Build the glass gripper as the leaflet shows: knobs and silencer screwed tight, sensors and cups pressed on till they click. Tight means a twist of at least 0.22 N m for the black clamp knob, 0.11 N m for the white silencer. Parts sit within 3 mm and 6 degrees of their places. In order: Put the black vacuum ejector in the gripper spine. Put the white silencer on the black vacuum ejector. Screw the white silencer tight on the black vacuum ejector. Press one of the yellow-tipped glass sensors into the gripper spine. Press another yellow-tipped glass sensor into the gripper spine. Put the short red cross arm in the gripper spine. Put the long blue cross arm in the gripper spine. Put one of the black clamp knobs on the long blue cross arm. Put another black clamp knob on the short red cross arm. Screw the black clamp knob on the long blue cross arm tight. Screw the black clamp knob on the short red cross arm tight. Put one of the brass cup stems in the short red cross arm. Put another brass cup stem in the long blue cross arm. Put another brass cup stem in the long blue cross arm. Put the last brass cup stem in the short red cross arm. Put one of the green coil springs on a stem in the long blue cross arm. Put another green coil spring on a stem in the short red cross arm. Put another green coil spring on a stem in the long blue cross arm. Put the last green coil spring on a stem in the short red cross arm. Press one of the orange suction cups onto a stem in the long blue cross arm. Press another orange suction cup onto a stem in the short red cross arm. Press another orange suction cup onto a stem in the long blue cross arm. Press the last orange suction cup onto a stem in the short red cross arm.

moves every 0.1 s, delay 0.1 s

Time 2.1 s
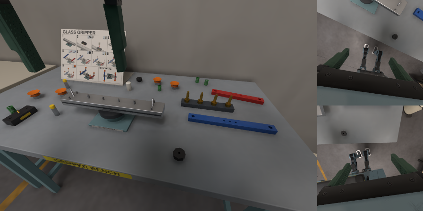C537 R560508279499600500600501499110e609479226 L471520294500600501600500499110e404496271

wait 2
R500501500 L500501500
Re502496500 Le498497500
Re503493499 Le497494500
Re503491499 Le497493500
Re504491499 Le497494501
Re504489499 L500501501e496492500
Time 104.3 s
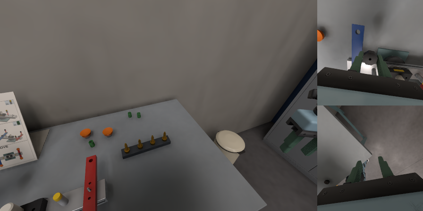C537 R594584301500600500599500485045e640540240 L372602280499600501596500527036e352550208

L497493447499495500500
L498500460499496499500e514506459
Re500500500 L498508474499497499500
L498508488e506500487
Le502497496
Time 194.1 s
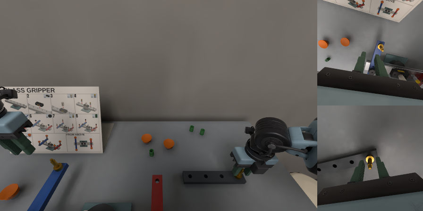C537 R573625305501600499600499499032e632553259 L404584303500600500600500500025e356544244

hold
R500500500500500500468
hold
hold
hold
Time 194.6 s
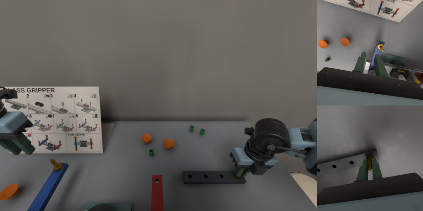C537 R573625305501600499600499499011e632553259 L404584303500600500600500500025e356544244

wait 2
R500488500 L491505493500500500516
R498476499 L482511485
R486470497 L473516478
R473470496500500500500 L467519473
R460475495e484489525 L464521472
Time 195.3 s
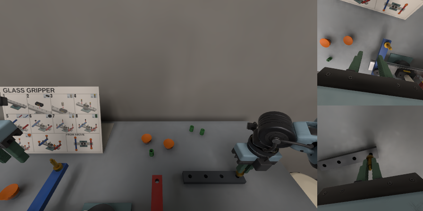C537 R571617304501600500600499499011e632551259 L397588298500600500600500500041e353546235

R453481493e476490532 L464522471
R450485492e473492534 L464522471
R449486493e468493535 L464521471
R449486493e464493534 L464520472e505507458
R449485493e461492532 L464521472500500501500
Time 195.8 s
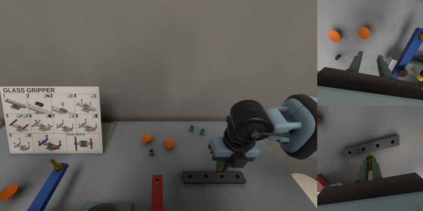C537 R546607301501600500600499499011e619546276 L378599282500600500600500500041e352548209

R450485492500500501500e458493529 L464522471
R450485493e457491526 L465521471
R450485493e456490523 L465520471
R450486493e453492521 L464521471
R449488492e451493518 L464522472
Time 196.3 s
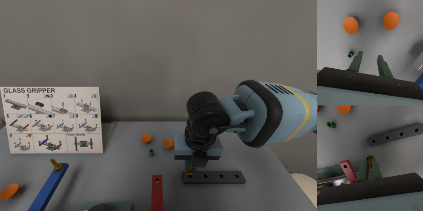C537 R519599297501600500600499499011e596542291 L358611267499600500600501500041e356550190

R451492492e452494514 L466521473
R463501495e464497508 L474519479
R478511497e478506505 L483516486
R491510499e491506502 L492509494
hold
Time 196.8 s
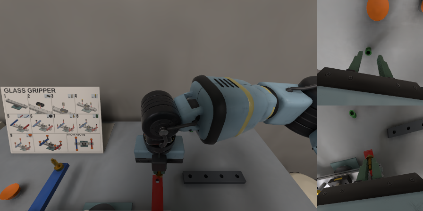C537 R498598294501600500600499499011e575540298 L343622255499600500600501499041e360551181

hold
R500501500
hold
R500501499
R500503498
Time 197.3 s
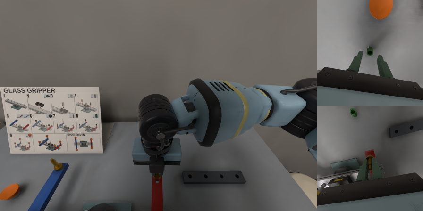C537 R497599294500600500600500499011e574541298 L342623254499600500600501499041e359551181

R500504497
R500504497499500500500
R500504498
R500505499
R500505500
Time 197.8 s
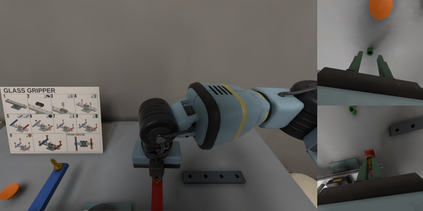C537 R497601293500600499600499499011e574542298 L342622255499600500600501499041e359551181

R500505500
R500505500
R500505500
R500505500
R500505500
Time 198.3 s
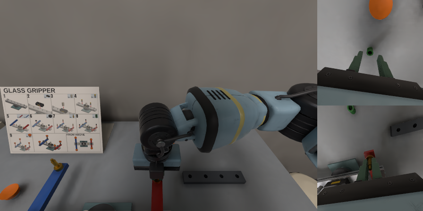C537 R497604293501600499600499499011e574544298 L342622255499600500600501499041e359551181

R500505500
R500504500
R500500500
hold
hold
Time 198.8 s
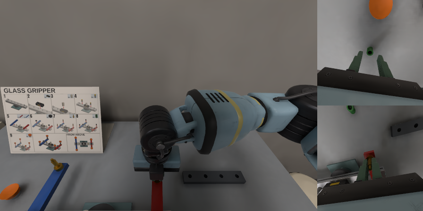C537 R497605293501600500600499499011e574545299 L342623255499600500600501499041e359551181

hold
hold
hold
L500511500
L500522499501500500500
L499525500
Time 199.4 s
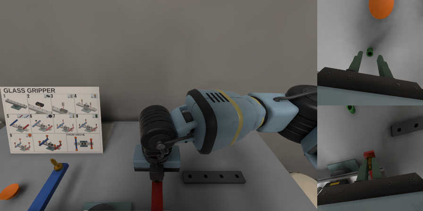C537 R497605293500600499600500499011e574545298 L342626254499600500600501499041e359551181

L499521500
L500512500
hold
L500500500
R500500500500500500514 L500500500500500500460
hold
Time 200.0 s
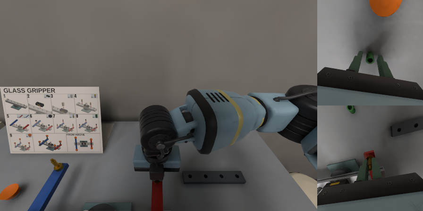C537 R497605293500600499600500499011e574545298 L342633254499600500600501499041e358551183

hold
hold
hold
hold
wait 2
R500481500 L504488503e501501498
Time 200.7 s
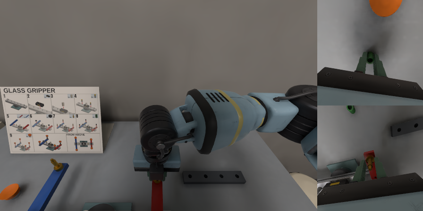C537 R497605293501600499600499499025e574545298 L342633254499600500600501499018e358551183

R501463502 L510476507e501500498
R507464511501505500500 L521471514e499499502
R515478522500510500516 L531472522e495499512
R521496534500513500500 L537474527e493500517
R525510541500514500500 L539476529e491500524
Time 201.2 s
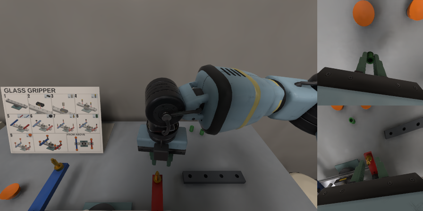C537 R501592300500600500599500489037e578538297 L352620262499600501600501500018e358551184

R527519543500514499500 L539478528e490500528
R526518543501515500500 L539476529e490498531
R526521542500516500500 L539478528e491498536
R526521542500516500500 L539478527e493499541
R526517543501516500500 L538476529
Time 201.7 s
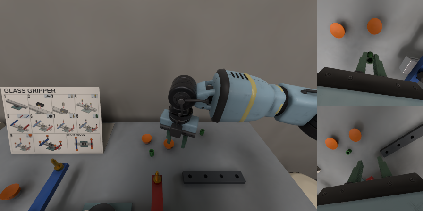C537 R515602322501600499592499462041e587543295 L374608277499600501600501500018e353551200

R526519542500515500500 L538477528
R526519543500515500500 L539477528499501499500
R526520542501516500500 L539477528
R526520542501516500500 L539477529
R526520542500516500500 L539478529
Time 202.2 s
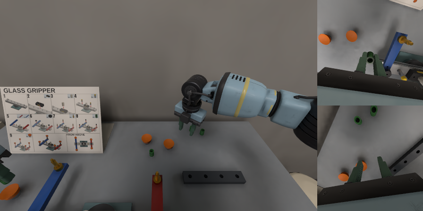C537 R530612345501600499577499436041e588549295 L395595292499600500600501499018e352548225

R525519543501515500500 L540481529
R524519541501514500500 L539487528e515486547
R518519531501512500500 L530499522e513491534
R511517521501508500500 L519509515
R505510511501504500500 L509510506
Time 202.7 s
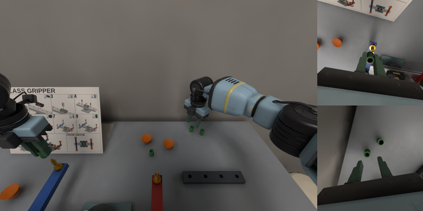C537 R542622365500600499559499419041e578556297 L414590305500600500600500499018e358542250

hold
hold
hold
hold
L500501499
L500502498
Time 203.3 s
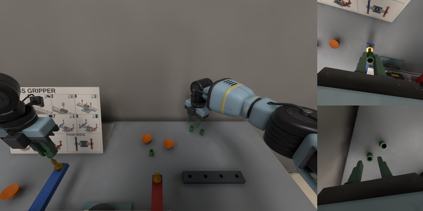C537 R543624367500600500557500418041e576557298 L415592306500600500600500499018e359543253

L500502497
L500502497
L500502497
L500503497
L500504498
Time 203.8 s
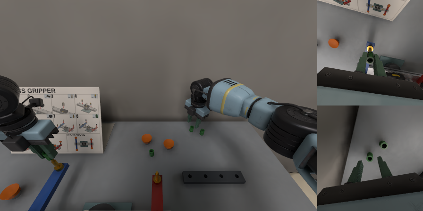C537 R543624367500600500557500418041e576557298 L415593305500600500600500499018e359544252

L500505500
L500505500
L500505500
L500505500
L500505500
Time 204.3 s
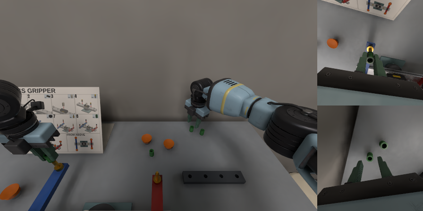C537 R543624367500600500557500418041e576557298 L415595305500600500600500499018e359544251

L500505500
L500505500
L500505500
L500505500
L500506500
